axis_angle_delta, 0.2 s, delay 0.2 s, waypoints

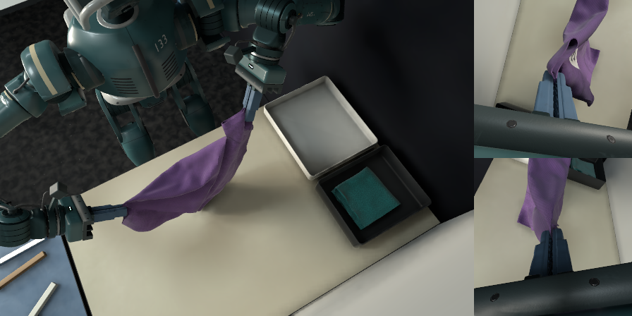R 428 -200 1035, 11 83 -54, 85 20 49, 3. L 413 146 1160, 37 -48 -80, -92 -5 -40, 3. Base. Camera 747 -44 1807, -36 17 -92, 47 88 -2

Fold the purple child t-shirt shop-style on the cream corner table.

right position: 0.3 4.2 -5.0; rotation: 0.40 0.87 -0.30 14.8; gripper: 0.0
left position: 1.1 -0.5 6.3; rotation: 0.58 -0.69 0.43 10.5; gripper: 0.0
base: -0.1 0.0 0.0
